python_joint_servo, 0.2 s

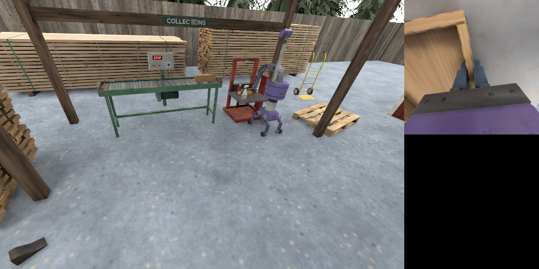R joints -3 32 2 16 1 7 -94, 551 0 35, -1 0 -100, -100 -2 1, 17. Torso joints 23. Base. Camera -2132 2154 1291, 75 -31 -58, -34 -94 6
arm.servo_j([-0.058, 0.556, 0.043, 0.284, 0.026, 0.116, -1.645])
arm.gripper.move(0.017)
torso.move(0.023)
base.move(0.000, 0.000, 0.000)

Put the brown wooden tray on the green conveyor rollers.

arm.gripper.move(0.000)
